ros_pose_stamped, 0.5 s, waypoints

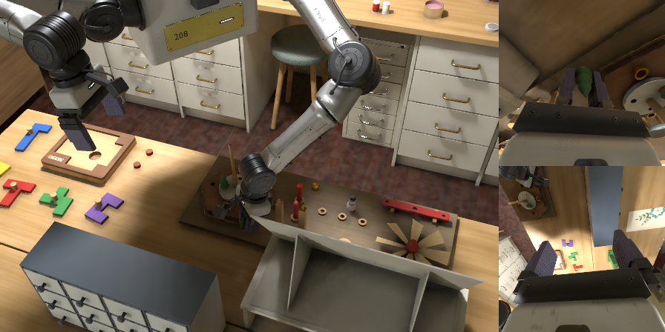R 390 -343 525, 18 12 -98, 66 -75 3, 94. L 394 -67 66, -1 -18 -98, -100 5 0, 25. Base. Camera 1169 -419 1149, -63 30 -72, 47 88 -5
right_pose: {position: {x: 0.3897, y: -0.3431, z: 0.5254}, orientation: {x: -0.929, y: -0.355, z: -0.106, w: 0.023}}
right_gripper: {position: 0.0940}
left_pose: {position: {x: 0.3940, y: -0.0670, z: 0.0662}, orientation: {x: 0.686, y: -0.722, z: 0.062, w: 0.063}}
left_gripper: {position: 0.0247}
base: {forward: 0.0000, left: 0.0000, turn_left: 0.000}

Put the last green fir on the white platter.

right_pose: {position: {x: 0.3893, y: -0.3431, z: 0.5252}, orientation: {x: -0.929, y: -0.355, z: -0.105, w: 0.023}}
left_pose: {position: {x: 0.3348, y: -0.0356, z: 0.0862}, orientation: {x: 0.557, y: -0.826, z: 0.050, w: 0.069}}
left_gripper: {position: 0.0217}
